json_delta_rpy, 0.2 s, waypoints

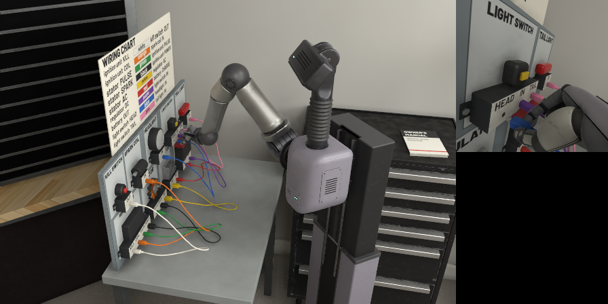R 302 -552 235, 46 -51 -73, -48 -83 29, 3, tips 14 27 104, 13 48 105, 6 38 52, -9 36 47. Base. Camera 809 1054 1122, -35 -80 -49, -91 40 -1

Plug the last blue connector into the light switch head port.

{"arm": {"position": {"x": 6.6, "y": -5.1, "z": 0.1}, "rotation": {"roll": 0.2, "pitch": 0.0, "yaw": 0.0}, "grip": 0.00, "thumb": {"thumb_x": 0.9, "thumb_y": 7.3, "thumb_z": -2.1}, "index": {"index_x": 1.1, "index_y": -8.7, "index_z": -2.9}, "middle": {"middle_x": 0.0, "middle_y": 0.0, "middle_z": 0.8}, "ring": {"ring_x": 0.0, "ring_y": 0.0, "ring_z": -0.1}}, "base": {"forward": 0.3, "left": -0.2, "turn_left": 0.0}}
